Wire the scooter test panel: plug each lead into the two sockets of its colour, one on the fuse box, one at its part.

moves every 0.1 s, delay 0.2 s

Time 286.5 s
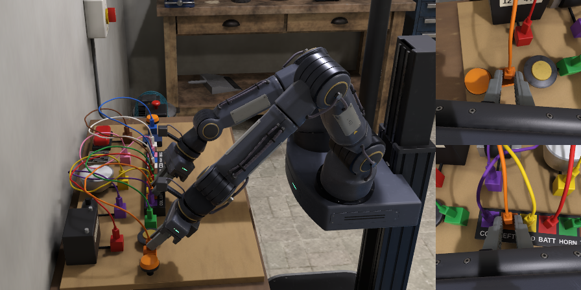C529 R457711572438576483474500597018e563635599 L461711516436576511517500599018e554613527

R534468508 L534468497
R529473507 L530472498
R515486505e511488509 L515486500
Re497490508 L503497501
R505494502500500500540 L506494500500500500540
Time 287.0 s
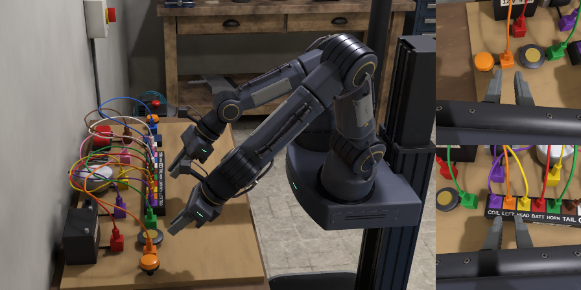C529 R470699575437576483474500596018e577625603 L475698515436576511517500599018e568604531

R519480505500500500540 L520480499500500500540
R530471507500500500540 L530471498500500500540
R529472508500500501540 L529472499499500500540
R519482506500500500540 L520482499500500500540
R509492503500500500540 L509492500500500500540
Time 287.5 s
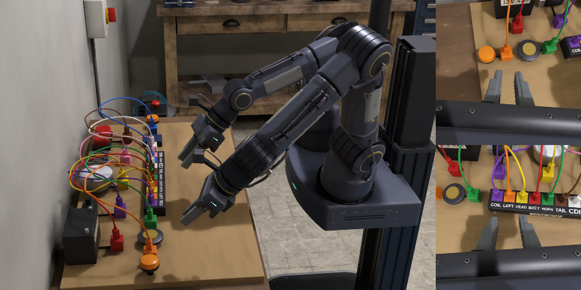C529 R479690577437576483474500596046e586619609 L484689514436576511517500599027e579599536

R502498501500501500540 L502498500500500500540
R500500501500500500540 L500499501500500500540
R501499501500500500528 L501499501500500500540
L501499501500500500538
L501499501
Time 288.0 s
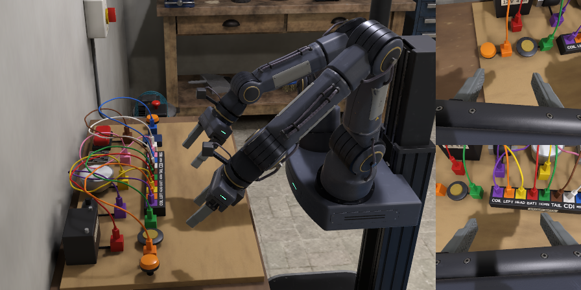C529 R481688578437576483474500597110e589618610 L486688514436576511517500599086e581598537

hold
hold
hold
hold
hold
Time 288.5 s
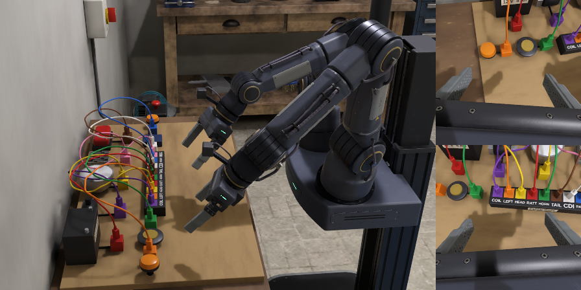C529 R481688578437576483474500597110e589618610 L486688513436576511517499599110e581598537

hold
hold
hold
hold
hold
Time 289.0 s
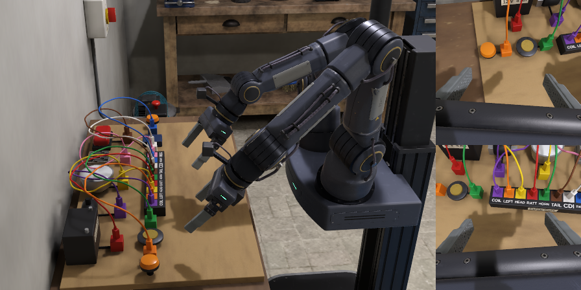C529 R481688578437576483474500597110e589618610 L486688513436576511517499599110e581598537

done
